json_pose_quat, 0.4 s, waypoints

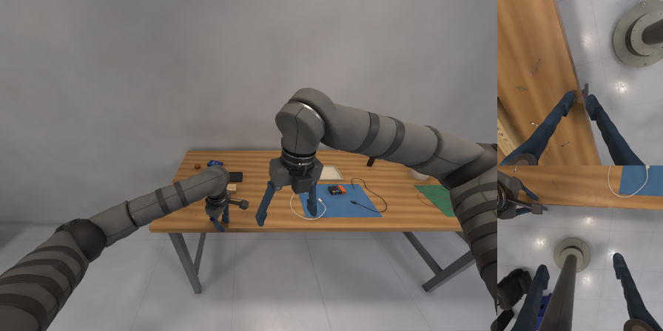R 400 -115 272, 0 0 -100, 17 -99 0, 124. L 554 74 31, 9 -1 -100, -89 45 -9, 24. Camera 107 -4 642, 80 -4 -59, -5 -100 0
{"right": {"position": [0.400, -0.115, 0.272], "rotation": [0.001, -0.997, -0.083, 0.000], "gripper": 0.124}, "left": {"position": [0.554, 0.074, 0.031], "rotation": [0.035, -0.524, 0.850, -0.030], "gripper": 0.024}}

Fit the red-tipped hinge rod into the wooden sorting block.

{"left": {"position": [0.532, 0.071, 0.033], "rotation": [0.163, -0.506, 0.836, -0.134], "gripper": 0.020}}
